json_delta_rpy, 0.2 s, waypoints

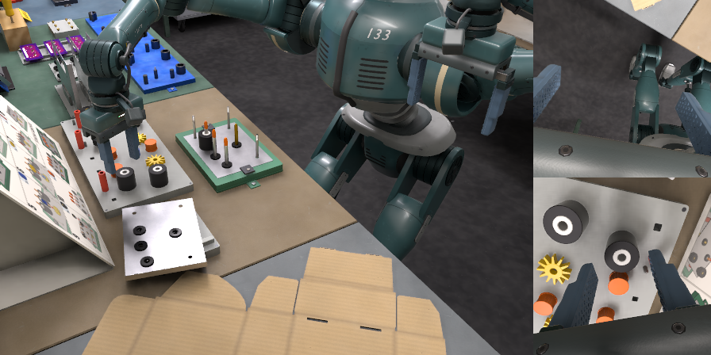R 584 -178 83, 0 0 -100, 99 17 0, 50. L 308 319 284, 0 0 -100, 0 -100 0, 110. Base. Camera 970 606 657, -57 -57 -60, -71 70 0

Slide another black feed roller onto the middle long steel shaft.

{"right": {"position": {"x": 0.2, "y": -0.1, "z": -0.1}, "rotation": {"roll": 0.0, "pitch": 0.1, "yaw": 0.5}}, "left": {"position": {"x": 0.1, "y": -0.1, "z": -0.3}}, "base": {"forward": -0.1, "left": 0.0, "turn_left": 0.0}}
